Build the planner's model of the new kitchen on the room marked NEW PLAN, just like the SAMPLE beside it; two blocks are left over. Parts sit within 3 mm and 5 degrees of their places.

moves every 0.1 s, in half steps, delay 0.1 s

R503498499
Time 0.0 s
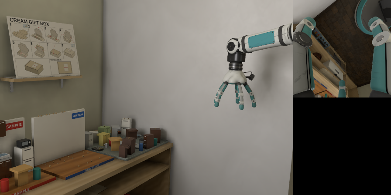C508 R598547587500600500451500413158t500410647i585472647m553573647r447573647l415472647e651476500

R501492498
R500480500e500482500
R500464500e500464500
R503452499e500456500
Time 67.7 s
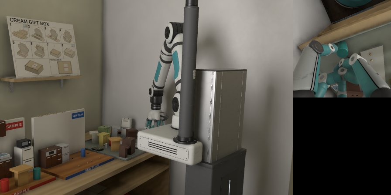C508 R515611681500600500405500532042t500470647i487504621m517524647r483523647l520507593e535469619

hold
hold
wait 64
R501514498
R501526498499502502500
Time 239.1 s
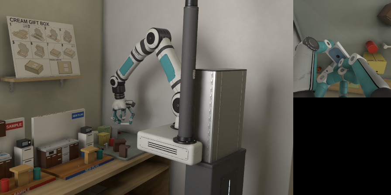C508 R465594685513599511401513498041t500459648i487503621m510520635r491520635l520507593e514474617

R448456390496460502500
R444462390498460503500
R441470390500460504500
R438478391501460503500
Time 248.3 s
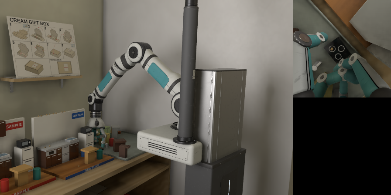C508 R432622658504598478425517563054t500441647i487504621m510520635r491521635l520507593e491494624

R503518499
R503512499
R502508501
R503506499
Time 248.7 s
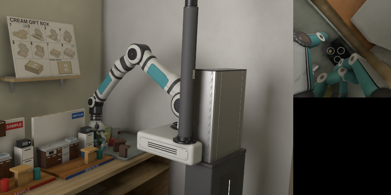C508 R432626658503598479424516564054t500441647i487504621m510520635r491521635l520507593e490496625

R506502499
R507500497
Rr500499500
hold
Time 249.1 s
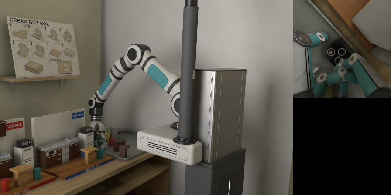C508 R433627657503598479424516564053t500441647i487504621m510520635r491520634l520507593e490496625

hold
Rt500515500
hold
Rt500515500
Rt500515499
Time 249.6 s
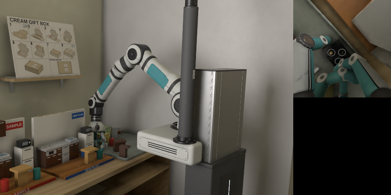C508 R433627657503598478424516563046t500452647i487503621m510520635r491520635l520507593e490496625

Rt500516498
Rt500517497
Rt500519495m500499500
Rt500520494
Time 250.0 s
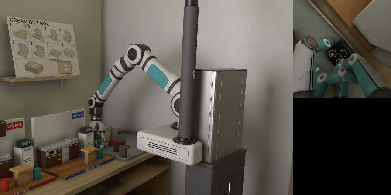C508 R433626657504598478425517563044t500458648i487504621m510522635r491522635l520507593e490496625

Rt500520493
Rt500520493
Rt500520493
Rt500520493
R500500500
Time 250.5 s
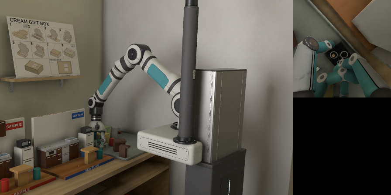C508 R433626657503598478425517563045t500461647i487504621m510524636r491524636l520507593e490496625

R500488500
R502472501
R501454503
R500444504500502500500
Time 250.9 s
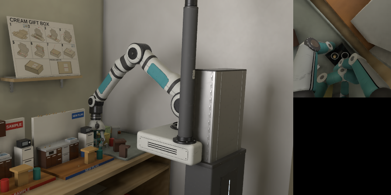C508 R433623657503598479424516563046t500464646i487503621m510527637r491527637l520507593e492493623

R497436505502506501500
R496428507503512499500
R494412510504518500500
R493398512503524502500
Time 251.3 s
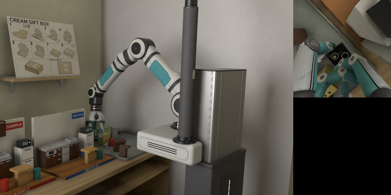C508 R431608659502598480429515569046t500464646i487503621m510527637r491527637l520507593e497486620

R499390506505530503500
R507392497506534501500
R520412479505532503500
R530440462503530502500
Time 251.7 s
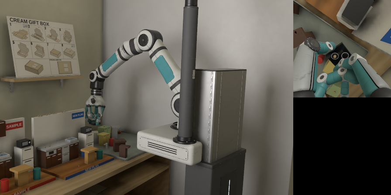C508 R431588660496599484444511582046t500464646i487504621m510527637r491527637l520507593e504478614

R541466445503530502500
R545488431504532505500
R530502422503534507500
R507508417501534506500
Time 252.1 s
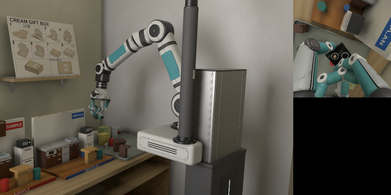C508 R439580646489599490467506594046t500464646i487504621m510527637r491527637l520507593e519467600

R479514409501538506500
R457516403500544507500
R441520402499546509500
R431520403500548512500
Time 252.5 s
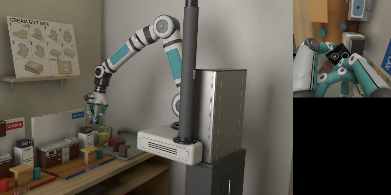C508 R434583629483598495493504600046t500464646i487504621m510527637r491527637l520507593e521465594

R425522404499548513500
R425522404497544512500
R425520409497540512500
R429518414495536511500
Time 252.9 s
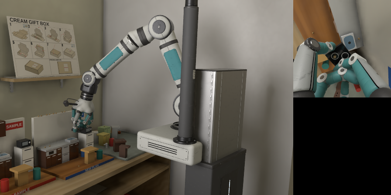C508 R415588606474597503530506595046t500464646i487504621m510527637r491527637l520507593e511468587

R436516425495528511500
R444514439496522510500
R449510457499516506500
R453508469498512503500
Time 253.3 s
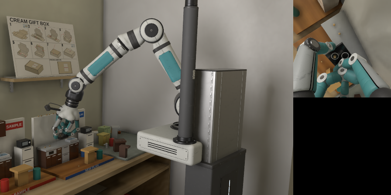C508 R402592592469595506547510588046t500464646i487504621m510527637r491527637l520507593e504471584

R458508481498506503500
R466510491
R479516496
R492520497
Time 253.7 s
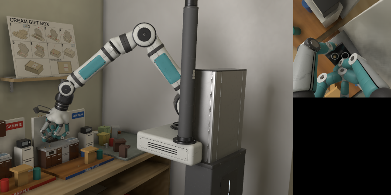C508 R392594587468594507551511585046t500464646i487504621m510527637r491527637l520507593e496476582

R500512500
hold
hold
hold
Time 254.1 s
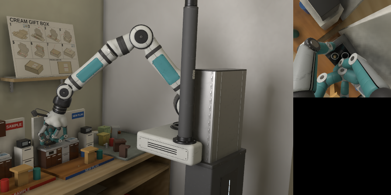C508 R391597587468594507551512585046t500464646i487504621m510527637r491527637l520507593e494478582

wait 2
R499500497500502500500
R498502496501502498500
R499504494501502498500
R501504498
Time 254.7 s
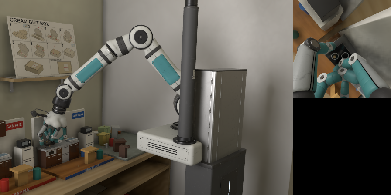C508 R390598586469595507552511585046t500464646i487504621m510527637r491527637l520507593e493478581

R503504499
R503506499
R503508499
R503506499
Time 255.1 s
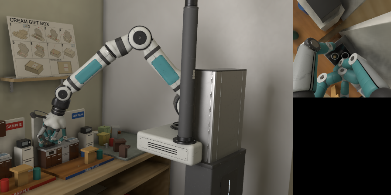C508 R390600586469595508553511584046t500464646i487504621m510527637r491527637l520507593e492479581

R502502501
hold
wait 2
Rt500492500m500499500r500499500
Rt500488500m500499500r500499500
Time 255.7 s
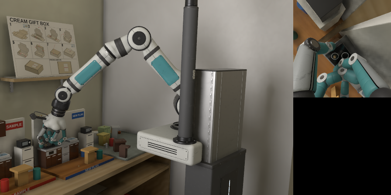C508 R390601586469595508553511584046t500464646i487504621m510527637r491527637l520507593e491479581

Rt500488499m500501500r500500501
R503498499m500501500r500501500
Rt500501500
Rt500505501
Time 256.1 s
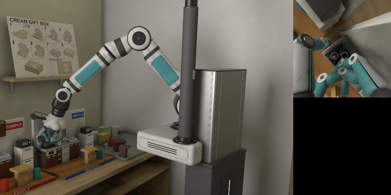C508 R390601586469595508553511584054t500453646i487504621m510527637r491527638l520507593e491479581

hold
Rt500504500r500499500
hold
Rt500501500
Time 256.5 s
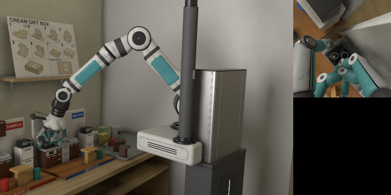C508 R390601586469595508553511584052t500457647i487504621m510528637r491528637l520507593e491479581

hold
hold
R503498502
R505494503
R505482503
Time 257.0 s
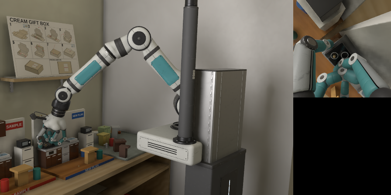C508 R390601586469595508553511584050t500458647i487504621m510528637r491527637l520507593e491479581

R505468503
R514462508501498498500t500499500
R527462517501496498500
R541470533502492497500
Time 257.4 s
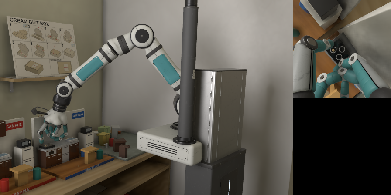C508 R393594588469595508552510585051t500458647i487504621m510528637r491527637l520507593e497476582

R554478550505490496500
R567484567506486494500
R576484578506482494500
R583484587507478493500
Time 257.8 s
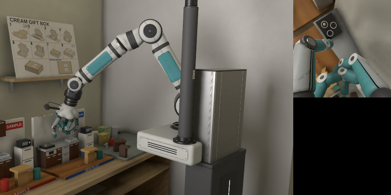C508 R404590599471596508544506590051t500457647i487504621m510528637r491527637l520507593e504471585

R588484593509476489500
R588484597509474489500
R583486601509472489500
R575490607510470487500
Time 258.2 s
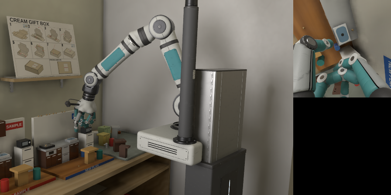C508 R425587623477597509524497597051t500457647i487504621m510528637r491527637l520507593e518466591

R564496613510468487500
R550502620510468487500
R540508626510468487500
R529512628508466486500
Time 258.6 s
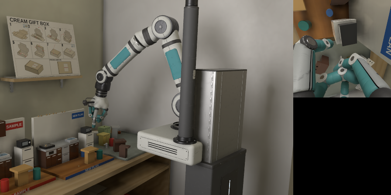C508 R437587648483598510499490599051t500457647i487504621m510528637r491527637l520507593e518467599

R521514629508466486500
R518516631508468486500
R518516631507468488500
R519514629506470487500
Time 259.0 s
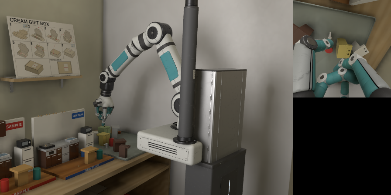C508 R441591676490599511474487595051t500457647i487504621m510528637r491527637l520507593e512473612

R520514628506470487500
R519516625506472490500
R519514620505476492500
R516512607504480493500
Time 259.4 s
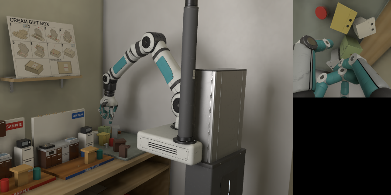C508 R445594701495599512455487588051t500457647i487504621m510528637r491527637l520507593e508481624

R515510589503484495500
R515508575503488495500
R513506562503490495500
R512504552502492497500
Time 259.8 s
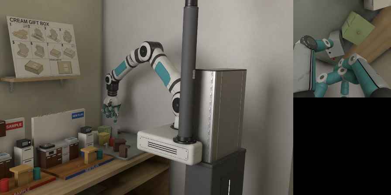C508 R448597720498599513445488583051t500457647i487504621m510528637r491527637l520507593e505492636

R510504544501494498500
R509502534501496498500
R506502528501496498500
R505500515
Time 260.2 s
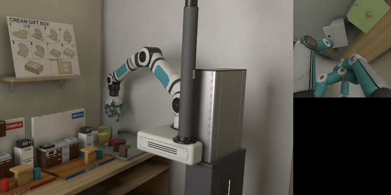C508 R450598729500599513441489580051t500457647i487504621m510528637r491527637l520507593e505499641

R502500504
hold
hold
hold
hold
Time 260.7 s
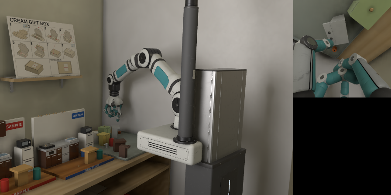C508 R450598730500599514440489579051t500457647i487504621m510528637r491527637l520507593e505500643

R503500499t500502496i544486530m511500498r496492495l468489547
Rt500506492i604467524m509498495l406469558
Rt500509488i622461502m505495495l369457528
R501500498t500510490m497493497
Rt500510494m497495499
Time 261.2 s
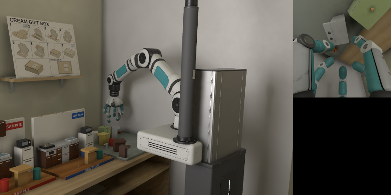C508 R450598730500599514440489579045t500463639i568478653m518525633r487519633l448483654e505500643

Rt500507497m497496500
Rm498497500
Rt500502499
Rt500499501m500499500r500499500
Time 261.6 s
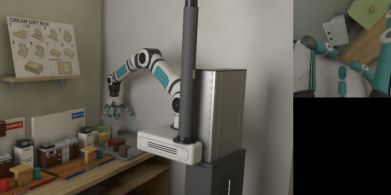C508 R450599730500599514440489579033t500474633i612463629m514519633r487519632l388463629e505500643

Rt500501498i498501502m497496498r502496498l502501502
Rt500503500i501500500m499500500r499500500l499500500
Rt500504498i499500501m498498499r501499499l501500501
Rt500506498i497501503m498497498r502497498l504501504
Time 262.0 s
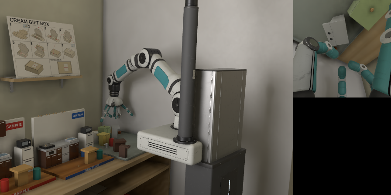C508 R450599730500599514440489579029t500476632i613463629m512517632r487517632l388463629e505500643

Rt500501501i500500499m501501501r499501501l499500500
Rm502502501
hold
Ri504499496
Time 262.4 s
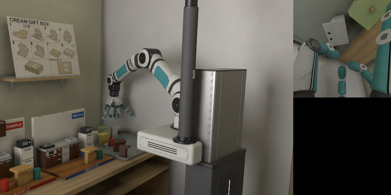C508 R450599730500599514440489579029t500477633i609464633m513518632r487518632l388464630e505500643

Ri504499496m497496501r503496501l496499496
Ri498501502l503501503
Ri495502504r506493494l510503509
Ri490503508m497496501r506493494
Ri489504508m497496501r505493494l511503508
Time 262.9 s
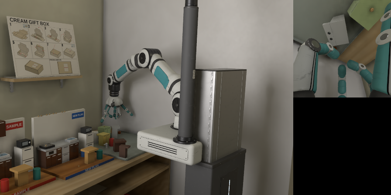C508 R450599730500599514440489579023t500477633i607465634m511515633r490514632l390465632e505500643

Ri489504507m497496501r505493493l511503508
Ri489504507m497496501r504493493l511504507
Ri488504506m499498502r504494493l512504507
Ri488504506m500500502r504494492l512504506
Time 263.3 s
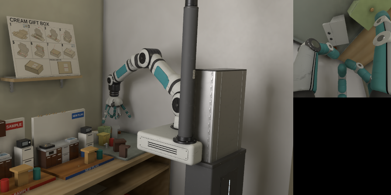C508 R450599730500599514440489579013t500477633i595470643m508511635r496506624l404469642e505500643

Ri488504505m501502503r504495493l512504506
Ri487504505m501502503r504495493l512504505
Ri487504504m501502503r504495495l513504504
Ri487504504m502502503r503495495l513504504
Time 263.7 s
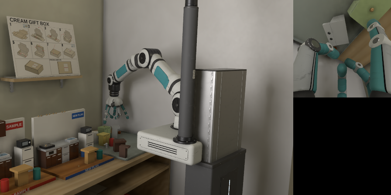C508 R450599730500599514440489579009t500477633i581474650m508511638r500499616l418473649e505500643

Ri505498497m502502503r503496495l495498497
Ri493502501m502502503r503496495l505502501
Ri487504502m502502503r503496495l513504503
Ri487504503m501502503r503496495l513504503
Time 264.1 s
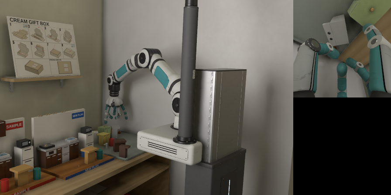C508 R450599730500599514440489579015t500477633i574476651m510514642r504494610l423475651e505500643

Ri487504502m501502503r503496495l513504502
Ri487504501m502503503r503496495l513504501
Ri487504501r503496495l513504501
Ri487504500r503496494l513504500
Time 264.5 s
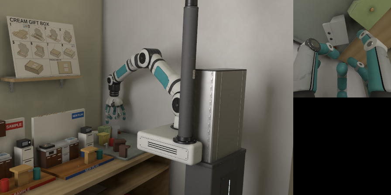C508 R450599730500599514440489579022t500478633i555482654m512517646r508489603l442481654e505500643

Ri487504499r503496494l513504500
Ri487504499r503497494l513504499
Ri487504498r502497494l513504499
Ri488504498l513504498
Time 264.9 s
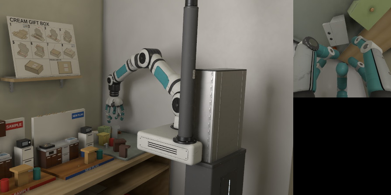C508 R450599730500599514440489579026t500477633i540487654m513518646r511485597l458486654e505500643

Ri488504497l512504498
Ri488504497l509503498
Ri488504496l506502498
Ri488504496l504502498
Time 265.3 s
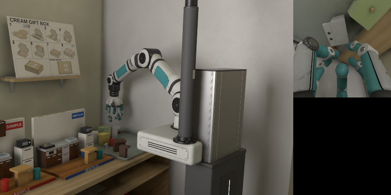C508 R450599730500599514440489579028t500477633i528491651m513518646r512483594l469490652e505500643

Ri488504495l503501498
Ri489504495l503501498
Ri489504494l503501498
Ri489504494l503501498
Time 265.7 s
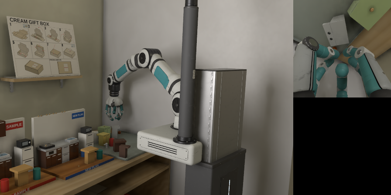C508 R450599730500599514440489579028t500477633i514495646m513518646r512483594l474492650e505500643

Ri489503493l503501498
Ri490503493l503501498
Ri490503492
Ri491503492
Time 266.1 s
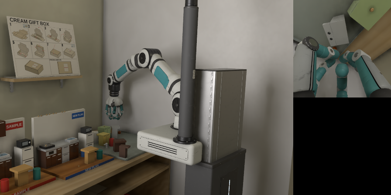C508 R450599730500599514440489579028t500477633i502499638m513518646r512483594l478493648e505500643

Ri491503492
Ri491503491
Ri493502492
Ri495502493
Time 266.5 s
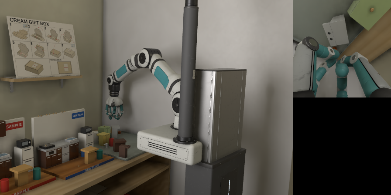C508 R450599730500599514440489579028t500477633i491503629m513518646r512483594l479493647e505500643

Ri497501495
Ri497501495
Ri498501495
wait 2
R503482499
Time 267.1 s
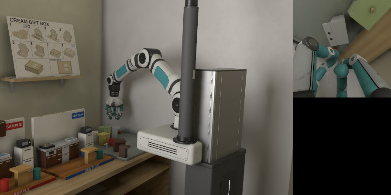C508 R450599730500599514440489579028t500477633i487504621m513518646r512483593l479493647e505500643

R503468499
R504466505
R508476514
R515498528
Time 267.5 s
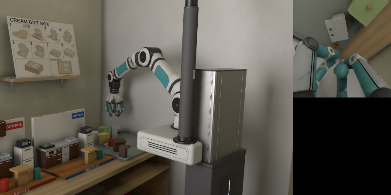C508 R451593732500599514440489579028t500477633i487504621m513518646r512483593l479493647e505499642

R521524539
R522544540
R523554535
R519556526
